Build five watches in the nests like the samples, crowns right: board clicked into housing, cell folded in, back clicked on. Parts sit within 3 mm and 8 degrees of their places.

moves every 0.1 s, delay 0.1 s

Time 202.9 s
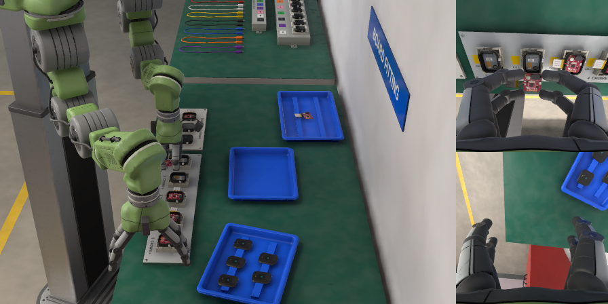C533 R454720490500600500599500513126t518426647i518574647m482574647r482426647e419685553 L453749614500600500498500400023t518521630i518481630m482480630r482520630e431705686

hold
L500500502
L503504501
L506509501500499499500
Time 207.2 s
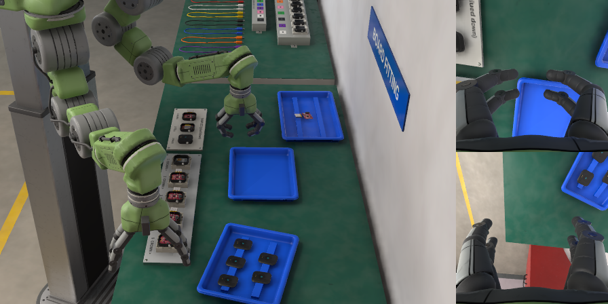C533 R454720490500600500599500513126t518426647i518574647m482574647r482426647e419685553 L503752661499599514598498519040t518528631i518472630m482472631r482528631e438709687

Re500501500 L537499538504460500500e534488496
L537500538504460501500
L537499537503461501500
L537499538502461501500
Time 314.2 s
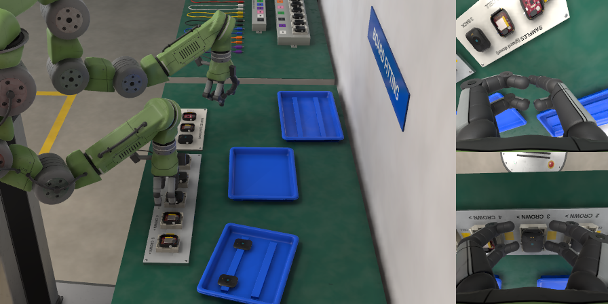C533 R452759591500600500502500600051t518467633i518533633m482529631r482469632e388719555 L487742690500600500550500586000t500500647i518489608m482489608r482512608e420706661

Rm500502501
R499497500
R499493500
R499491499
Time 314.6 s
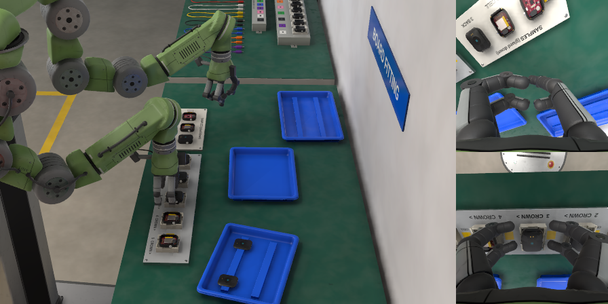C533 R452758592500600500502500600050t518467633i518533633m482533633r482467633e388718555 L487742690500600500550500586000t500500647i518489608m482489608r482512608e420706661

R499492499e499493499
R499495499e499493499 Le500500500
Re499496500 Le501502500
hold
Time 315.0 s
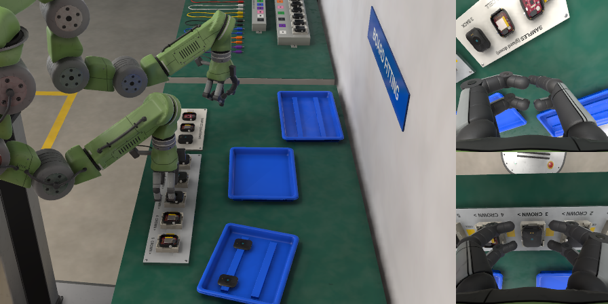C533 R452755592500600500502500600050t518467633i518533633m482533633r482467633e388716555 L487742690500600500550500586000t500500647i518489608m482489608r482512608e420705661

hold
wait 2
Rt500506498i500495498m500495498r500505498
Rt500511498i500489498m500489498r500511498
Rt500511498i500489498m500489498r500511498
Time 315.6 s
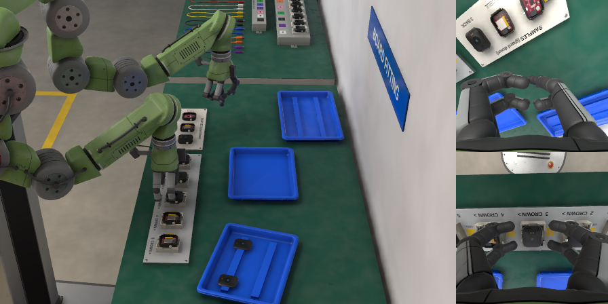C533 R452755591500600500502500600048t518468632i518533632m482533632r482467632e388715555 L487742690500600500550500586000t500500647i518489608m482489608r482512608e420706661

Ri500494499m500494499r500506499
Rt500504500i500495500m500495500r500505500
Ri500496500m500496500r500504500
Rt500501500
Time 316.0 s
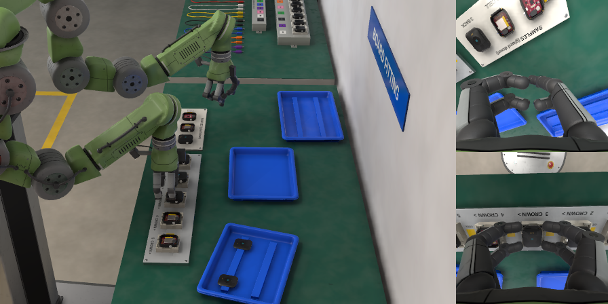C533 R452755591500600500502500600028t518479630i518523630m482523631r482477630e388715555 L487742690500600500550500586000t500500647i518489608m482489608r482512608e420706661

Rt500497500i500499500m500499500r500501500
Rt500500499i500496499m500496499r500504499
Rt500501500i500499500m500499500r500501500
Rt500502499i500498499m500497499r500502499
R499501500500500503500t500501500i500501500m500501500r500499500
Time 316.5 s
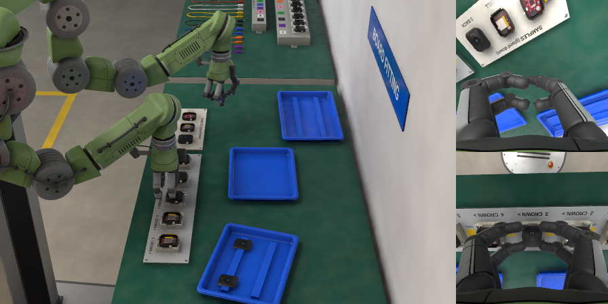C533 R452755592500600500502500600022t518480630i518518630m482518630r482482630e388715555 L487742690500600500550500586000t500500647i518489608m482489608r482512608e420706661

R500502500501500505500
R500503499501500505500i500501501
R499505499500500504500
R499507499
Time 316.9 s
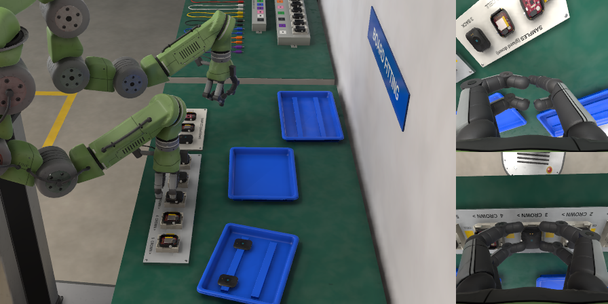C533 R452756592494600501502500600022t518481630i518519630m482519630r482481630e390714556 L487742690500600500550500586000t500500647i518489608m482489608r482512608e420706661

R498508499500500501500
R498509499
R498511498r500500501
R498512498m500501503r500500503
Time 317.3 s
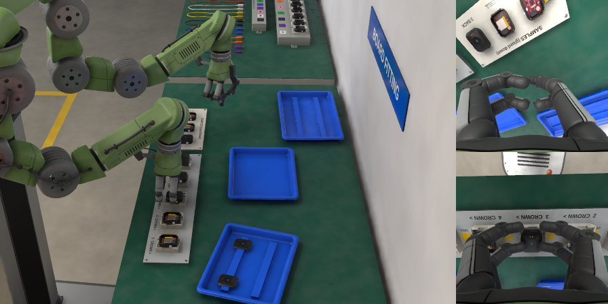C533 R452759592492600500502500600022t518481630i518519631m482519629r482481629e391715556 L487742690500600500550500586000t500500647i518489608m482489608r482512608e420706661

R498512498
hold
Rm500501505r500500505
Rr500500506
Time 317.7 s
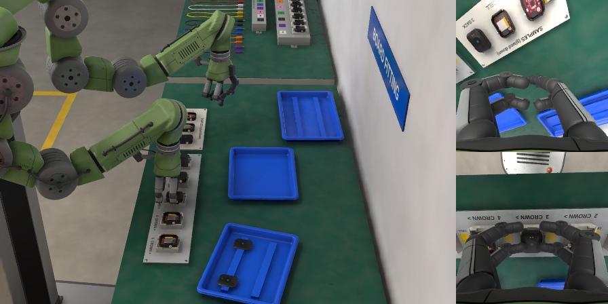C533 R452759592494600501502499600022t518481630i518519631m482519628r482481628e391716556 L486742690500600500550500586000t500500647i518489608m482489608r482512608e420706661

Rm500501506
R497508498t500494500i500507500m500509506r500492506
R497502498t500488501i500512500m500517506r500483506
R499493497t500485505i500517506m500527511r500473511
R501482495500501502500t500486511i500518514m500537516r500463517
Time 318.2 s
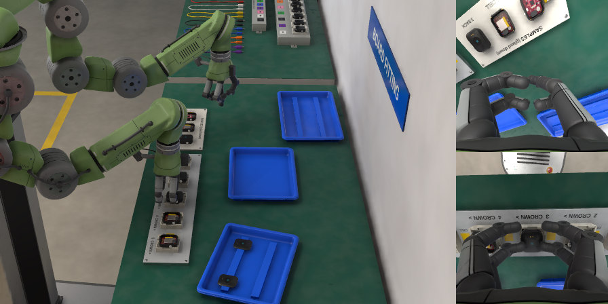C533 R452759592494600500502500600033t518475631i518524631m482521630r482480630e391716556 L487742690500600500550500586000t500500647i518489608m482489608r482512608e420706661

R507478490500502500500t500489513i500514513m500515511r500480512
R514486483499503500500m500500505r500498505
R523494474499504499500t500497504r500509500
R532498466498505498500m500494500
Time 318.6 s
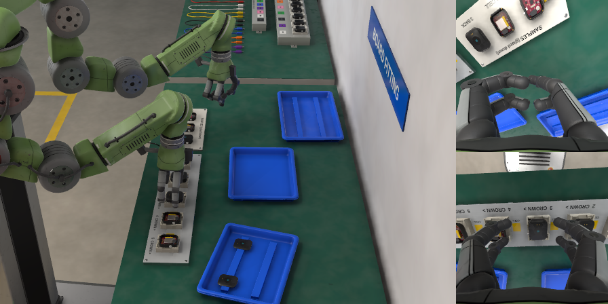C533 R456752587492600500504500600068t518459644i518543645m482549646r482449646e393710556 L487742690500600500550500586000t500500647i518489608m482489608r482512608e420706661

R537500462498506498500t500498500
R539501461498507498500
R538500460498507497500
R538500460497506497500
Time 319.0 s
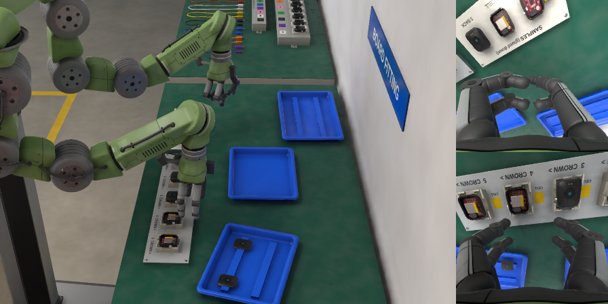C533 R472752572494600498514502599070t518457645i518543645m482544646r482456645e403709555 L487742690500600500550500586000t500500647i518489608m482489608r482512608e420706661

R536500462497506497500
R534500465498506497500
R529500469498505498500
R523499475498504498500
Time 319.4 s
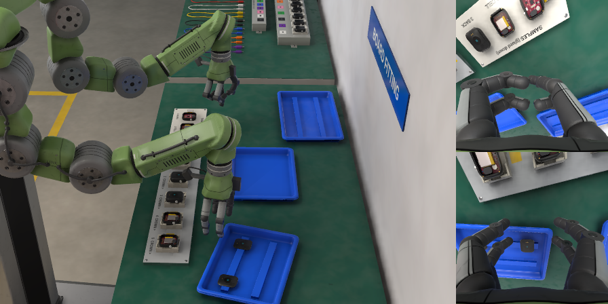C533 R489752556497600496523505597070t518457645i518543645m482544646r482456645e416708552 L487742690500600500550500586000t500500647i518489608m482489608r482512608e420706661

R517499482498503498500
R510499489
R504499494
hold
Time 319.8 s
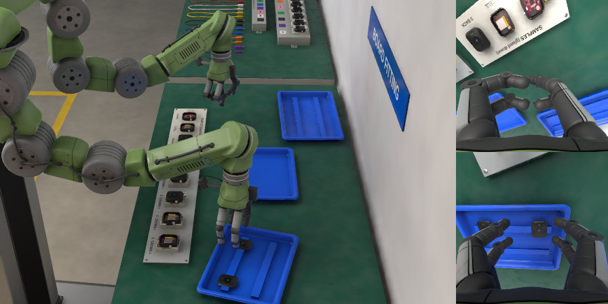C533 R497752547498600494527507596070t518457645i518543645m482544646r482456645e423706549 L487742690500600500550500586000t500500647i518489608m482489608r482512608e420706661

hold
hold
hold
hold
R500506499500501499500
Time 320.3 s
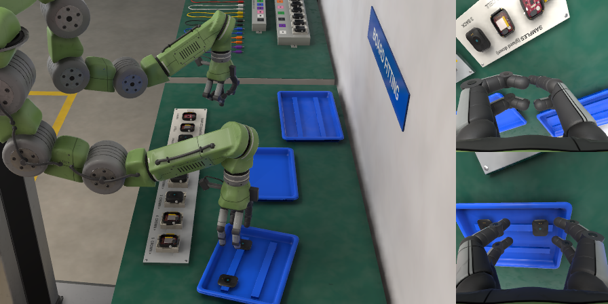C533 R497752547498600494527507596070t518457645i518543645m482544646r482456645e423706549 L487742690500600500550500586000t500500647i518489608m482489608r482512608e420706661

R500512499
R499514500
R499513500
R499511499
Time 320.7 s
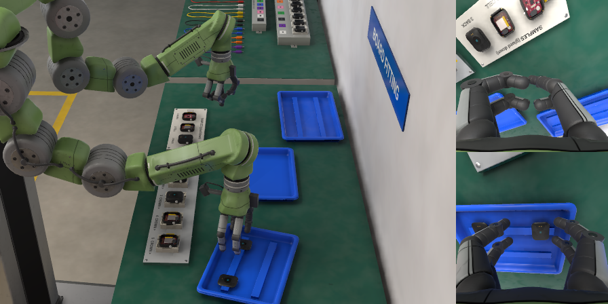C533 R498757547499600494528507596070t518457645i518543645m482544646r482456645e422708549 L487742690500600500550500586000t500500647i518489608m482489608r482512608e420706661

R499508499
R498504496
R496501493
R496500491
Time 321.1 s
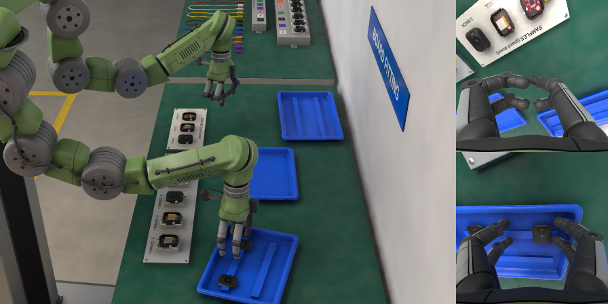C533 R497760546499600494528506596070t518457645i518543645m482544646r482456645e422710549 L487742690500600500550500586000t500500647i518489608m482489608r482512608e420706661

R496500491m500499499
R496500491m500498499
R497499491
R497499492m500499500
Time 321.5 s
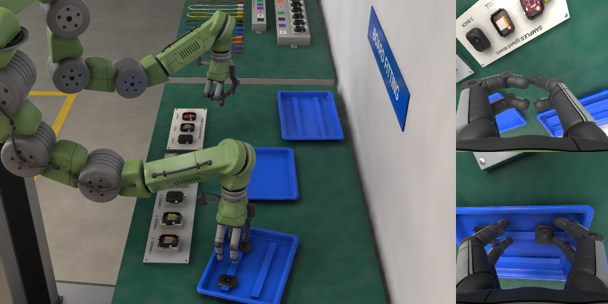C533 R496761542499600494528506596070t518457645i518543645m482543645r482456645e421711548 L487742690500600500550500586000t500500647i518489608m482489608r482512608e420706661

R497499493
hold
Rm500501500
R499495501
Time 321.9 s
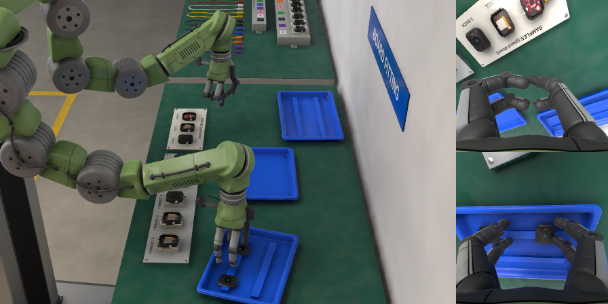C533 R496760540499600494528506596070t518457645i518543645m482542645r482456645e420711547 L487742690500600500550500586000t500500647i518489608m482489608r482512608e420706661

R500491502
R500491503
R500492502
hold
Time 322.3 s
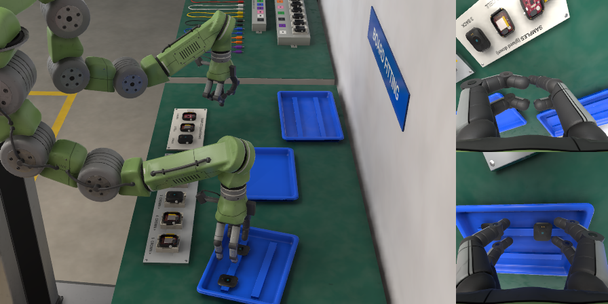C533 R496757541499600494528506596070t518457645i518543645m482543645r482457645e421710547 L487742690500600500550500586000t500500647i518489608m482489608r482512608e420706661

hold
hold
R501500505502499500500t500505494i500494493m500494493r500506493
R503501510504497499500t500509489i500488486m500488486r500512486
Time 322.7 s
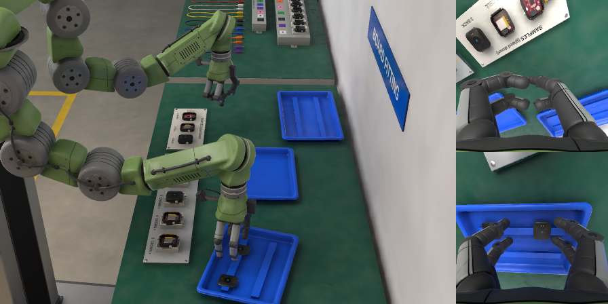C533 R496757542499600494528506596070t518457645i518543645m482543645r482457645e421709547 L487742690500600500550500586000t500500647i518489608m482489608r482512608e420706661

R504501510504497498500t500512487i500488487m500488487r500512487
R502501508504498499500t500509494i500500501m500500501r500500501
R501500504t500501502i500499502m500499502r500501502
Rt500495503i500498497m500498497r500502497
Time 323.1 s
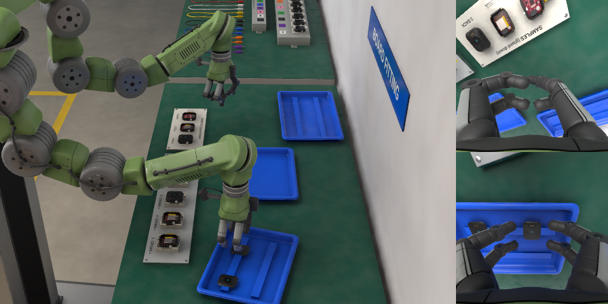C533 R498757546500600500524500597047t518470633i518533636m482533636r482466636e422709547 L487742690500600500550500586000t500500647i518489608m482489608r482512608e420706661

Rt500497498i500498494m500498494r500502494
Rt500503494i500499495m500499495r500501495
Rt500501497i500502500m500502500r500498500
Rt500503497i500497498m500496499r500504498
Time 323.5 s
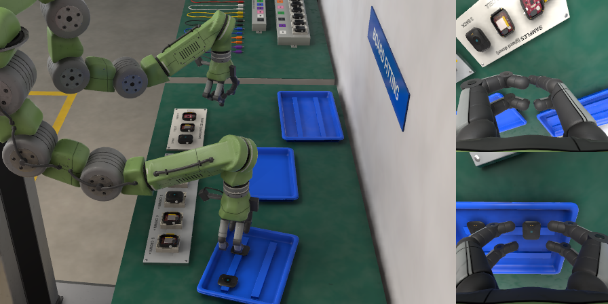C533 R498757546500600500524500597046t518469632i518531631m482531631r482469631e422709547 L487742690500600500550500586000t500500647i518489608m482489608r482512608e420706661

Rt500499499i500498500m500498500r500502500
Rt500500499i500499499r500501499
R498501500t500501500i500499500r500500501
R498505500500501499500t500500501i500498500m500498500r500502500
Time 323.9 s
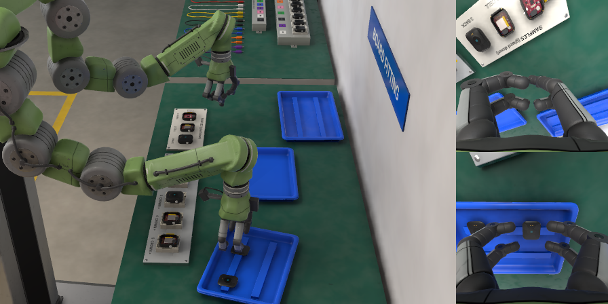C533 R498757546500600500524500597045t518469631i518529630m482529631r482471630e422709547 L487742690500600500550500586000t500500647i518489608m482489608r482512608e420706661

R497510499500503500500t500502500i500495499m500495499r500506499
R498513499500504500500i500500501m500501500r500500499
R498514499i500502500m500502500r500498500
R499511500
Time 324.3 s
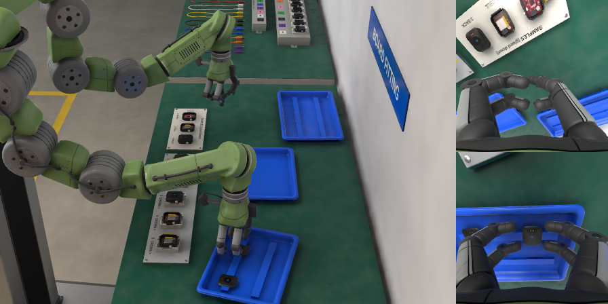C533 R497762546500600500528500596041t518470631i518527630m482527630r482473630e421711547 L487742690500600500550500586000t500500647i518489608m482489608r482512608e420706661

R499508500
R499504500
hold
hold
